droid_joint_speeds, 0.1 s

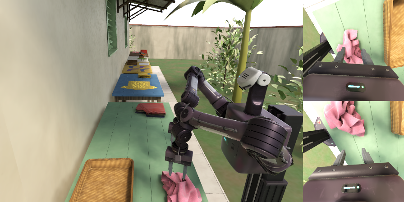R joints 137 31 -114 122 -70 34 104, 380 -96 1032, 0 0 -100, 97 -26 0, 51. L joints 138 35 -121 117 -72 34 57, 421 143 1032, 0 0 -100, 94 -34 0, 50. Torso joints 681. Base. Camera 575 812 1625, -4 -94 -35, -100 3 3

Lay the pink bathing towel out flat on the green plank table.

[-0.02, -0.04, 0.06, 0.03, 0.01, 0.00, 0.10, 0.53, 0.00, 0.01, -0.04, -0.02, 0.02, -0.01, -0.21, 0.54, 0.000, 0.000, 0.000, 0.00]
